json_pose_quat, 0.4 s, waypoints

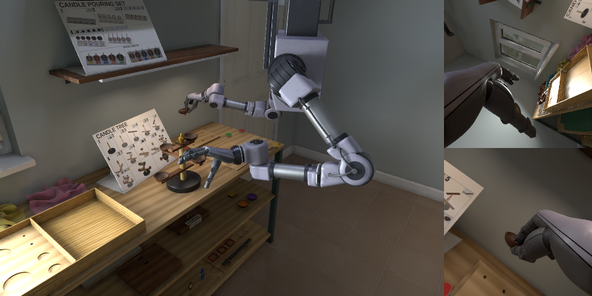R 550 -453 227, 42 -11 -90, 84 -32 43, 0, tips 14 40 124, 21 52 126, 5 53 124, -12 42 56, -28 39 51. L 314 365 309, 59 53 -61, -77 13 -62, 96, tips 15 12 123, 26 -105 124, 5 -106 125, -16 -106 122, -40 -102 103. Base. Camera 86 1252 851, 14 -89 -44, -99 -16 1
{"right": {"position": [0.550, -0.453, 0.227], "rotation": [0.169, 0.800, 0.558, 0.142], "gripper": 0.000, "thumb": [0.014, 0.040, 0.124], "index": [0.021, 0.052, 0.126], "middle": [0.005, 0.053, 0.124], "ring": [-0.012, 0.042, 0.056], "little": [-0.028, 0.039, 0.051]}, "left": {"position": [0.314, 0.365, 0.309], "rotation": [0.440, -0.658, 0.610, -0.037], "gripper": 0.096, "thumb": [0.015, 0.012, 0.123], "index": [0.026, -0.105, 0.124], "middle": [0.005, -0.106, 0.125], "ring": [-0.016, -0.106, 0.122], "little": [-0.040, -0.102, 0.103]}, "base": [0.000, 0.000, 0.000]}

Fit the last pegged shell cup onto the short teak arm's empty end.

{"right": {"position": [0.509, -0.377, 0.324], "rotation": [0.237, 0.787, 0.521, 0.229], "thumb": [0.020, 0.070, 0.108], "index": [0.019, 0.033, 0.117], "middle": [0.005, 0.041, 0.118], "little": [-0.027, 0.039, 0.051]}}
